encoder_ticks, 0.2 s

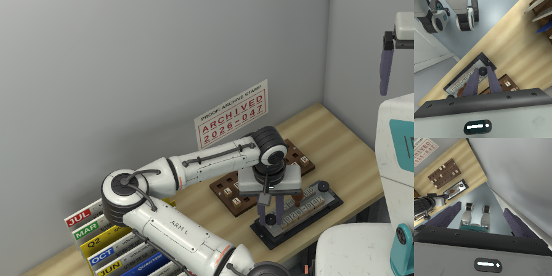R joints 145 0 -119 52 149 -107 46, 439 -32 1188, 0 0 -100, 0 -100 0, 128. L joints 106 62 -107 125 94 -83 -113, 367 253 836, 0 0 -100, -9 100 0, 24. Torso joints 269. Camera -490 200 2149, 63 13 -76, 10 -99 -9
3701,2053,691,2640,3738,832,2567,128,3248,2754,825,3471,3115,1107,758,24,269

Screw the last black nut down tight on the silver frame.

3701,2052,691,2638,3738,831,2566,128,3246,2755,825,3471,3113,1108,740,0,269
